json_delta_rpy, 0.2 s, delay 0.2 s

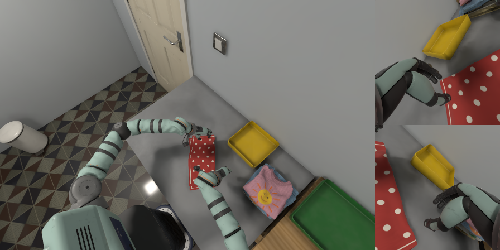R 573 -13 75, 3 3 -100, 99 -16 3, 36, tips 12 15 104, 18 63 106, 4 64 105. L 639 195 75, 6 -7 -100, -91 40 -8, 35, tips 12 -16 104, 18 -63 105, 3 -63 106. Base. Camera 394 -127 983, 22 43 -88, 78 -61 -11

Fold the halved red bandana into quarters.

{"right": {"position": {"x": 4.9, "y": 4.2, "z": 0.0}, "rotation": {"roll": 0.8, "pitch": -0.1, "yaw": 7.1}, "grip": 0.51, "index": {"index_x": 0.0, "index_y": 1.4, "index_z": 0.0}, "middle": {"middle_x": 0.0, "middle_y": 1.0, "middle_z": 0.0}}, "left": {"position": {"x": -15.6, "y": -0.3, "z": 0.4}, "rotation": {"roll": -0.6, "pitch": 0.1, "yaw": 5.6}, "grip": 0.50, "thumb": {"thumb_x": 0.9, "thumb_y": 1.3, "thumb_z": 0.0}, "index": {"index_x": 0.0, "index_y": -1.4, "index_z": 0.0}, "middle": {"middle_x": 0.0, "middle_y": -1.0, "middle_z": 0.0}}}
